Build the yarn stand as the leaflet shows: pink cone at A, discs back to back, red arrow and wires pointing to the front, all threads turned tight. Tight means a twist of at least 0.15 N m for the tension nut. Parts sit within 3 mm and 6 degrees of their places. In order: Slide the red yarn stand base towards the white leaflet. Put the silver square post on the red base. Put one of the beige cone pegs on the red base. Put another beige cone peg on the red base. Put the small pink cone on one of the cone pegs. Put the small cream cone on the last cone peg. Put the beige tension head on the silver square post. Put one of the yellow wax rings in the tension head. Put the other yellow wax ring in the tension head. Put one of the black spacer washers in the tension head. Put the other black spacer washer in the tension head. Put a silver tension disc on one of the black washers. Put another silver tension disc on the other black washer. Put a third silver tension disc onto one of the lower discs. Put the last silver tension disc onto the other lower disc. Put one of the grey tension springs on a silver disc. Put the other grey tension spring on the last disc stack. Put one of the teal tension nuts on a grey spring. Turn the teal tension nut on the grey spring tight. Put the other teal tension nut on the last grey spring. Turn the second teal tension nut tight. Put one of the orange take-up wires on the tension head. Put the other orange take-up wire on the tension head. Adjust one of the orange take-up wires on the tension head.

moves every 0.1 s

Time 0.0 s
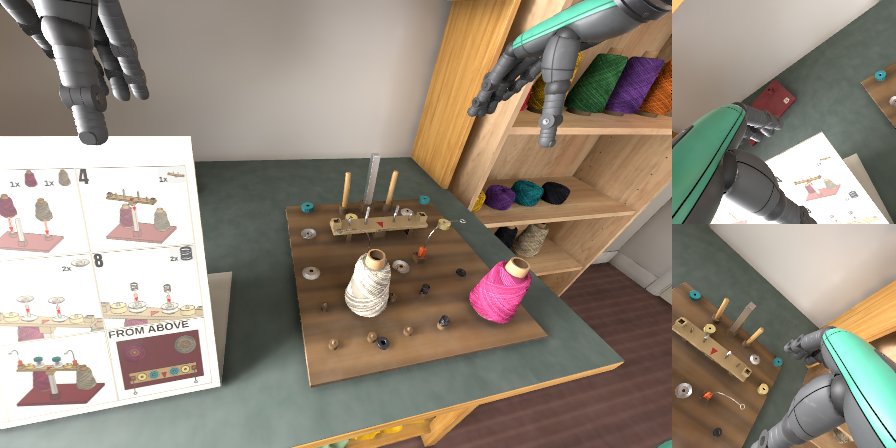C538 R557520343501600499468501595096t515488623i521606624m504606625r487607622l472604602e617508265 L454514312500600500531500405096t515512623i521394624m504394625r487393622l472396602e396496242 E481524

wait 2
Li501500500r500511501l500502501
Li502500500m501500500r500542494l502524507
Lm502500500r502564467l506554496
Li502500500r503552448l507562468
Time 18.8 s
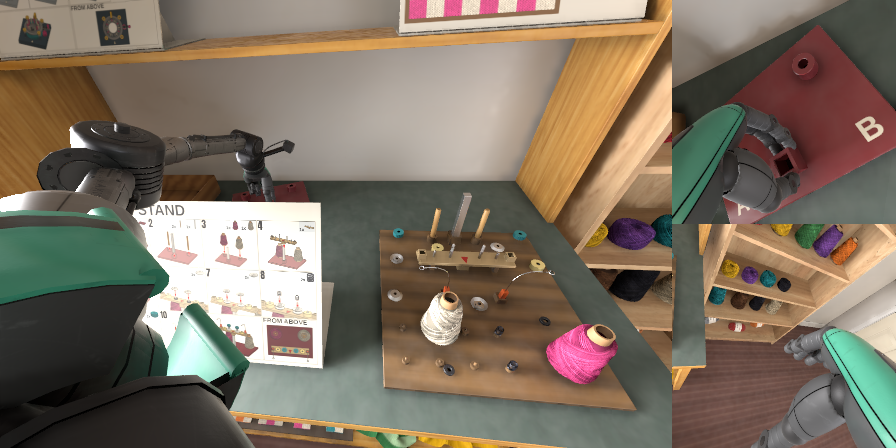C539 R614518225500600499566501575096t515488623i521606624m504606625r487607622l472604602e594528144 L437617417506596472524471407023t515467623i525429626m507429626r490458556l478459552e422535328 E541536

L524498479498500499500t505466483i496525491m498525490r499498499
L527499477497500499500
L529499475497500498500
L530499475497500498500
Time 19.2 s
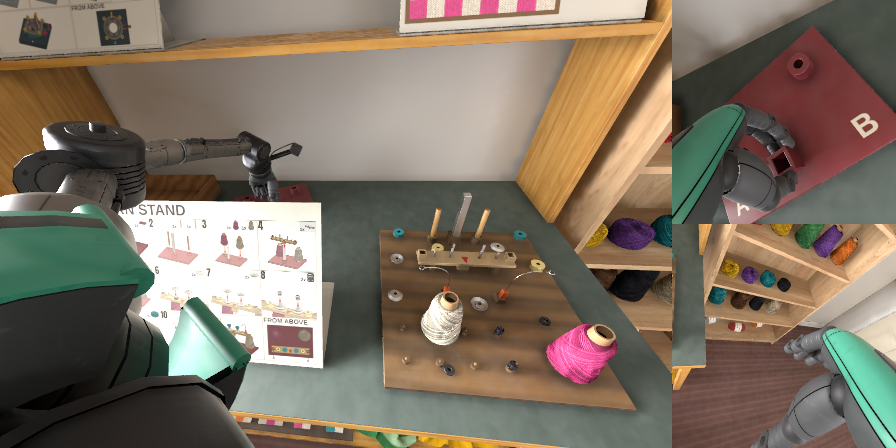C539 R615518225500600499566501575096t515488623i521606624m504606625r487607622l472604602e594528145 L443617411507596473526472408023t513464622i525426626m504427626r490457556l478458551e417534326 E541536

L530499475497500498500
L528499476497500499500
L527500477497499498500t506480489i498505499m502539488
L529502476t505487492i499503499m503545487
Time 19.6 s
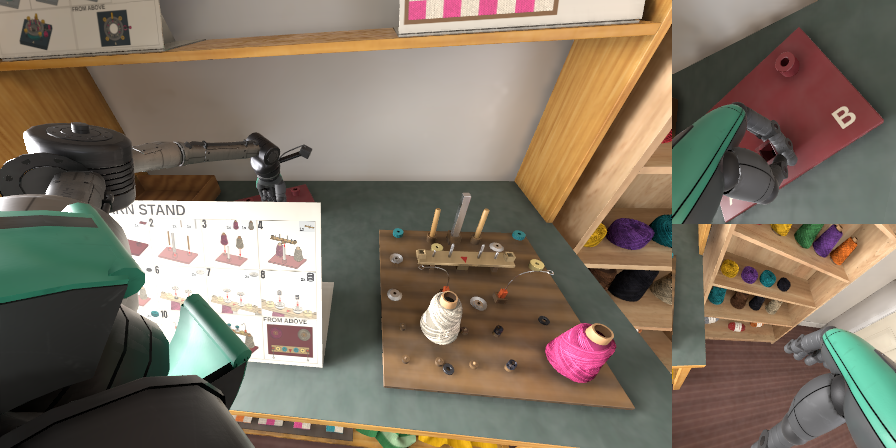C539 R615518225500600499566501575096t515488623i521606624m504606625r487607622l472604602e594528145 L450616406507596474529473408004t513446615i522448621m499405627r490457556l478458551e414534325 E541536

L529503475496500498500t505492495m505549487
L529503473496500498500i499506497m508552488
L529502473
L526502476496500497500
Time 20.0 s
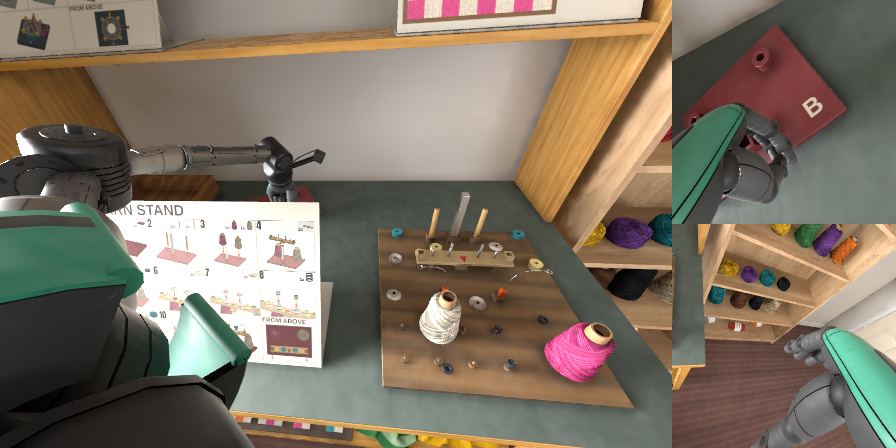C539 R615518224500600499566501575096t515488623i521606624m504606625r487607622l472604602e594528145 L459616398508596472528471409000t513447615i522448621m506441621r490457556l478458551e413534324 E541536

L509499489t506489494i498509497m499520494
L501500497t502520509i502488505m500494504r500501502l501501502
Lt502514509i502493505m500499504r501503510l501503509
Lt502512507i502495503m501501502
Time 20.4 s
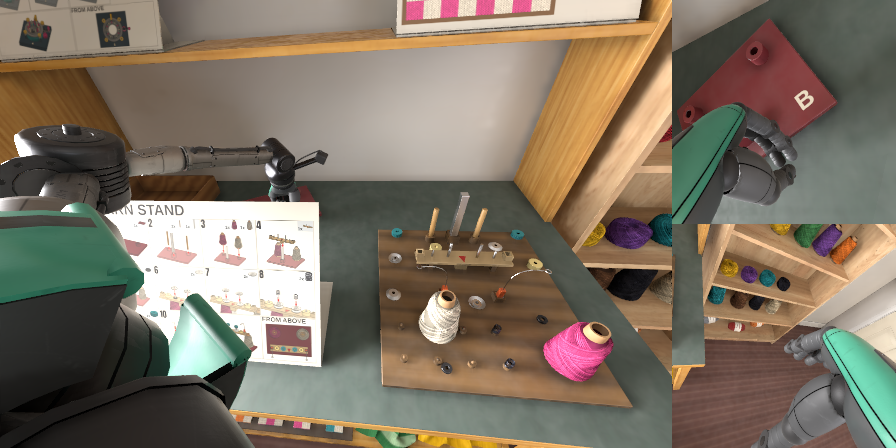C539 R614518225500600500566501575096t515488623i521606624m504606625r487607622l472604602e593528145 L459616397509595470529469410005t514461623i523441625m506440625r490459561l479460556e412534324 E541536

L501499500500500500500t501501503i501502501
Lt501495500i500505500m500505500
Li500504500m500505500
Li500505500m500505500
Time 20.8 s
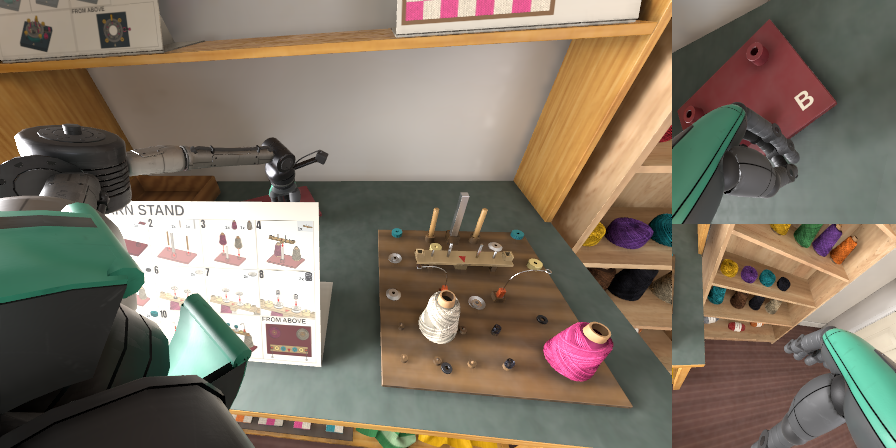C540 R617519225500600500566501575096t515488623i521606624m504606625r487607622l472604602e595528146 L463616397509595470529469409000t515458624i524446625m506446626r491460566l479461560e415534326 E541536

Lt500494498i499503499m500503498
L499497500t500498499i500499500m500498499
L499492500t500510500i502487501m500488500
L498487502t500522501i501480501m500484501
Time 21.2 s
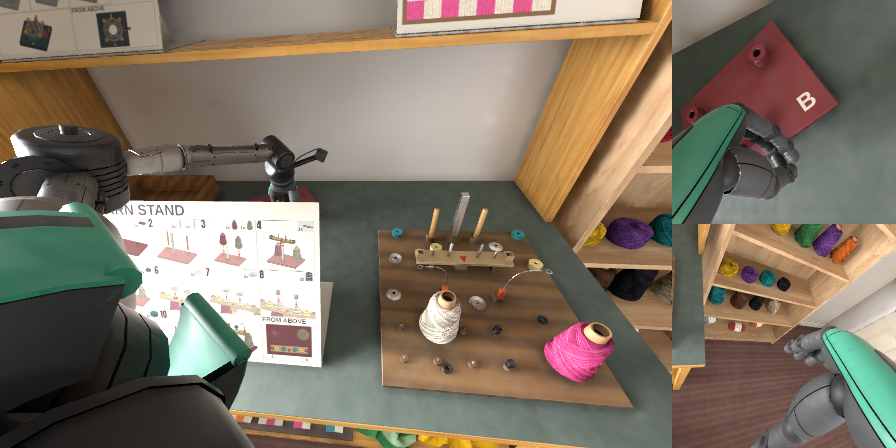C539 R615518225500600500566501575096t515488623i521606624m504606625r487607622l472604602e593528145 L460614397509595470529469409005t515461624i525441626m506441625r491460566l479461560e412534324 E541536

L496485504t500524501i500483500m500481501
L492485506500499500500i499488499m500487500
L490487507
L488491509
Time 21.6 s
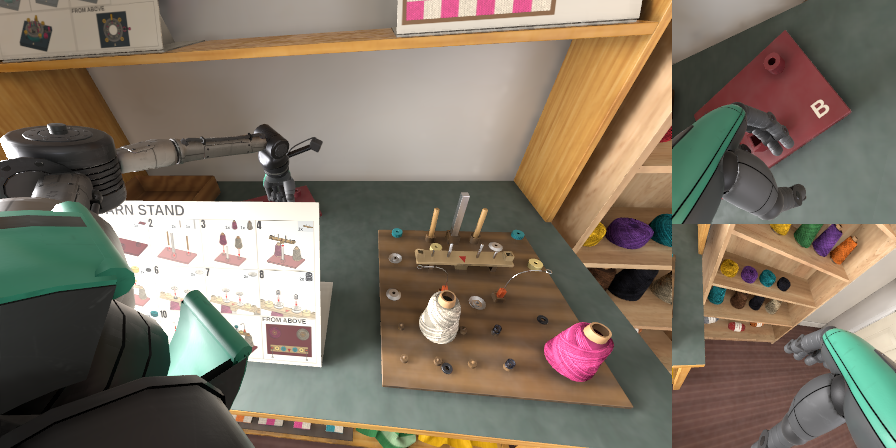C539 R615518225500600500566501575096t515488623i521606624m504606625r487607622l472604602e593528145 L457609399510595471530469410041t515481625i524425625m506425625r491460566l479461560e410533323 E541536

L488494510500499500500
L487496511
L487497511
L486499511500499500500
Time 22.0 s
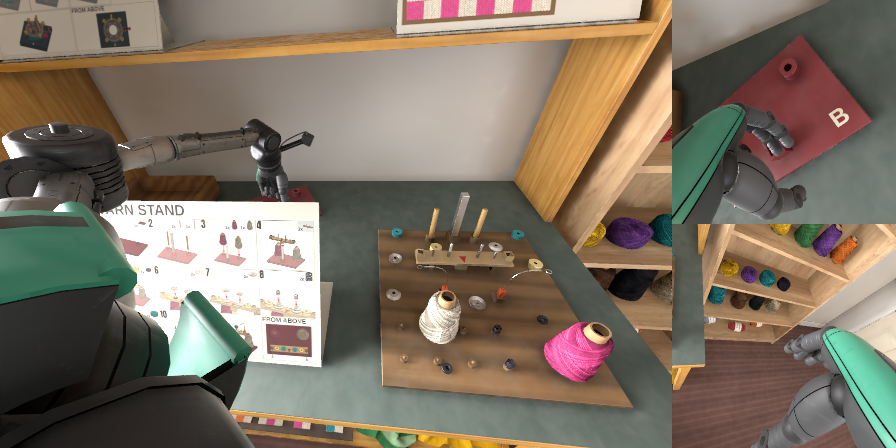C539 R615518225500600500566501575096t515488623i521606624m504606625r487607622l472604602e593528145 L451607404510595471531469410042t515482625i524425625m506425625r491460566l479461560e411533324 E541536

L486501511
L486503511
L486504511
L488504510
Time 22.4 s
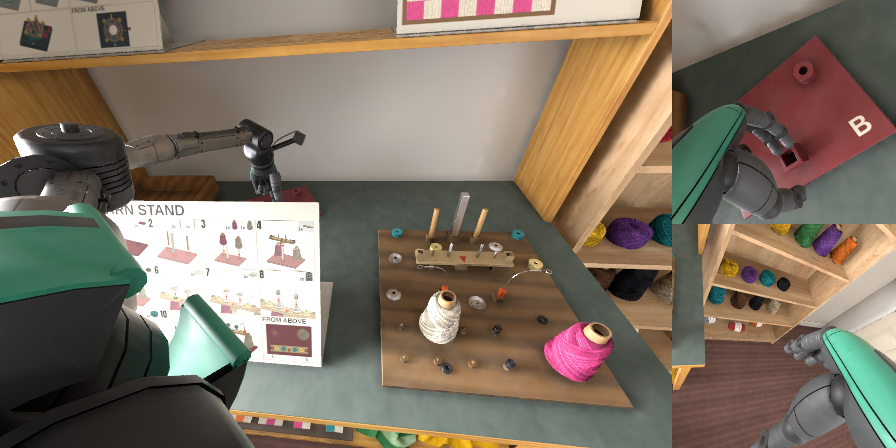C539 R615518225500600500566501575096t515488623i521606624m504606625r487607622l472604602e593528145 L446609408510595470531469410042t515482625i524425625m506425625r491460566l479461560e413533325 E541536

L490504509
L494503505
L497501502
hold
L500499500
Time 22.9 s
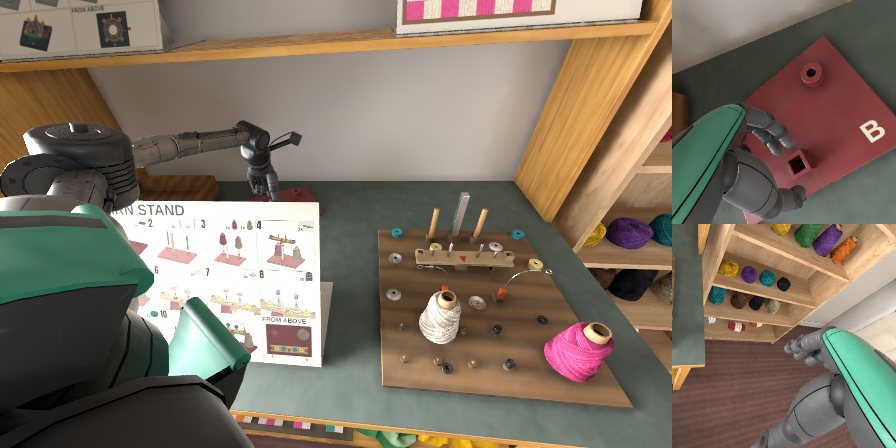C539 R615518225500600500566501575096t515488623i521606624m504606625r487607622l472604602e593528145 L444610410510595471531469410042t515482625i524425625m506425625r491460566l479461560e414534326 E541536

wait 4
L499500500
hold
hold
hold
L500504499
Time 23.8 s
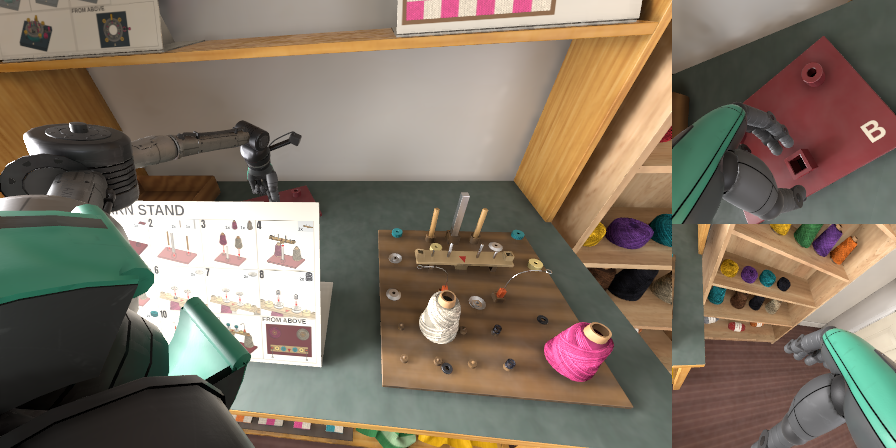C539 R615518225500600500566501575096t515488623i521606624m504606625r487607622l472604602e593528145 L444610410510595471531469410042t515482625i524425625m506425625r491460566l479461560e414534326 E541536

L501508499501499500500
L501513500
L501515500
L500515500
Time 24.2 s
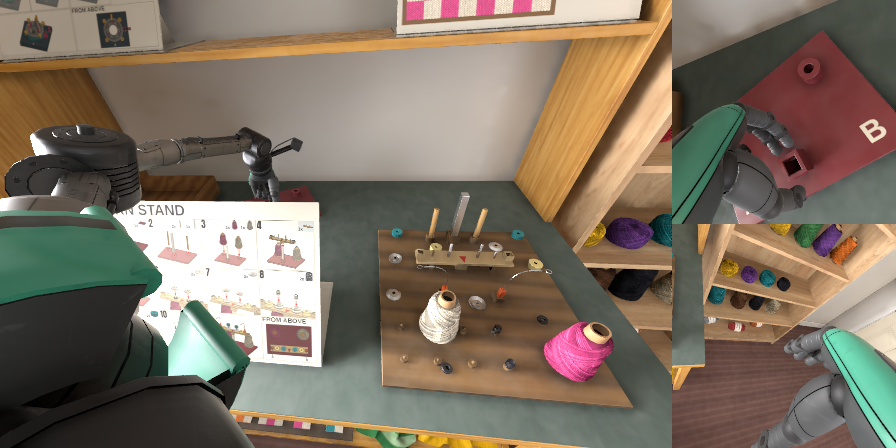C539 R615518225500600500566501575096t515488623i521606624m504606625r487607622l472604602e593528145 L444613410510595471532470410042t515482625i524425625m506425625r491460566l479461560e415535326 E541536

L500511500
L500506500
hold
hold
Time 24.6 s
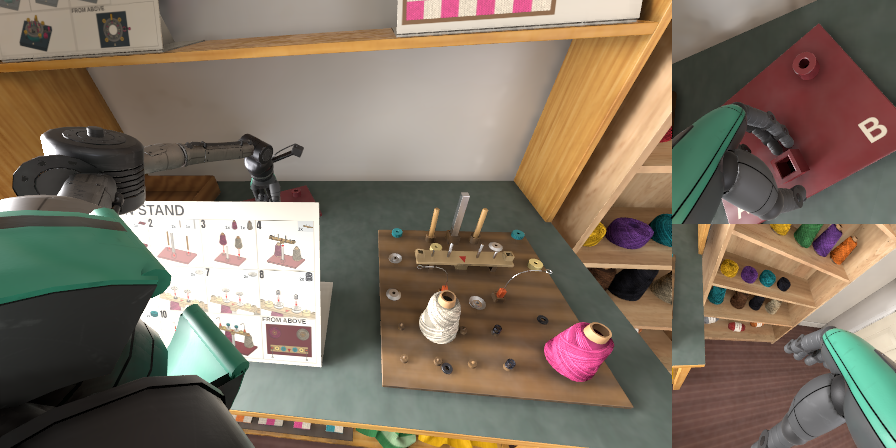C539 R615518225500600500566501575096t515488623i521606624m504606625r487607622l472604602e593528145 L444617410511595471532470410042t515482625i524425625m506425625r491460566l479461560e416536326 E541536

Lt500495500i500503500m500503500
Lt500493500i500505500m500505500
Lm500505500
Lt500494500i500505500m500505500
Lt500495500i500505500m500505500
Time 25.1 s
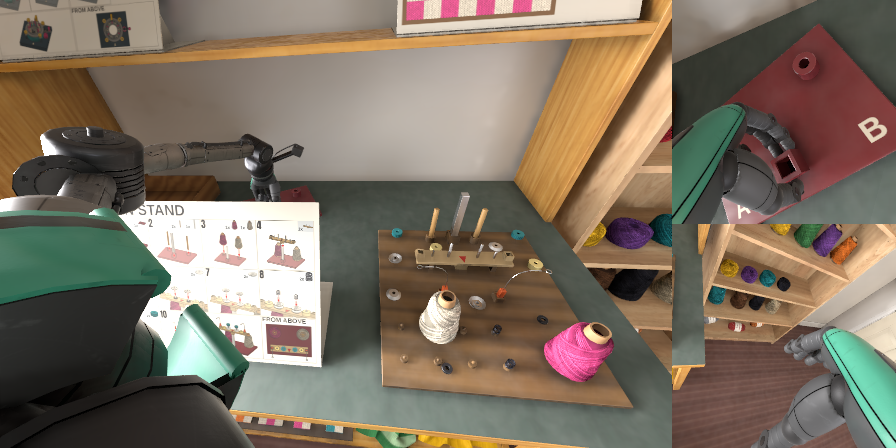C539 R615518225500600500566501575096t515488623i521606624m504606625r487607622l472604602e593528145 L444617410511595471532470410030t515475625i524430625m506430625r491460566l479461560e416536326 E541536

Lt500495500i500505500m500505500
Lt500499500i499501500m500501500
Lt501483495i498508498m499507497r499500499l500500499
Lt503468487i498515495m499515493r500500497l500500497
Lt505458479i497521492m499520490l501500497
Lt505460480r500500497
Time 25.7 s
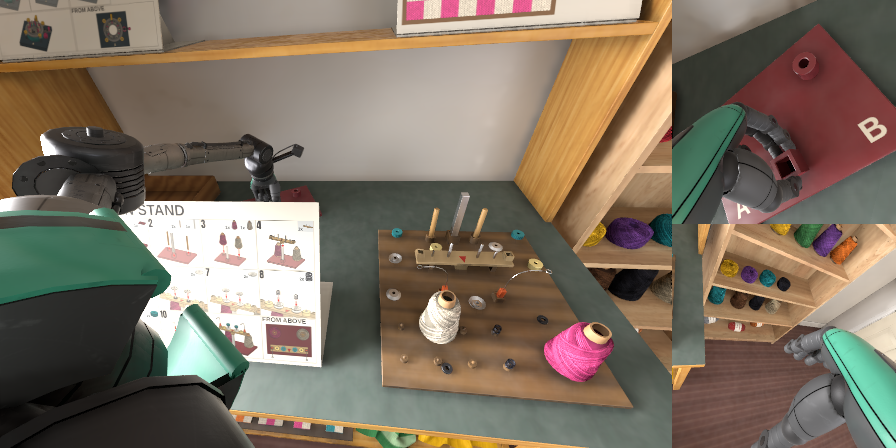C539 R615518225500600500566501575096t515488623i521606624m504606625r487607622l472604602e593528145 L444617410510595472532470410023t515471624i524433625m506433625r490460563l479461557e415536326 E541536

Lt505460480i497521493m499521491r500500497l501499498
Ll500500498
Lr500500497l500500498
Lr500500497l500500498
